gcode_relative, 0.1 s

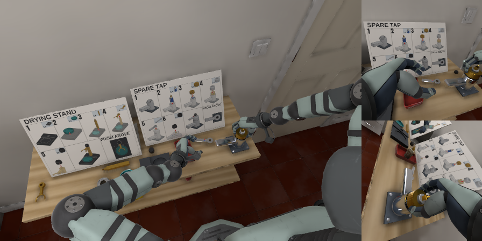R 489 -159 108, 0 1 -100, 66 75 1, 43, tips 14 13 104, 21 68 105, 6 70 106, -8 36 47. L 463 68 164, 9 -76 -65, -99 -12 0, 49, tips 13 -8 104, 20 -70 105, 5 -70 105, -8 -34 55. Base. Camera 109 217 909, 55 -13 -83, -28 -96 -3

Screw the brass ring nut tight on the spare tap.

T1 G91 G1 X0.2 Y0.3 Z-0.4 A0.2 B0.0 C-10.6 S28.5
T2 G91 G1 X0.0 Y0.0 Z0.0 A0.0 B0.0 C0.0 S49.2
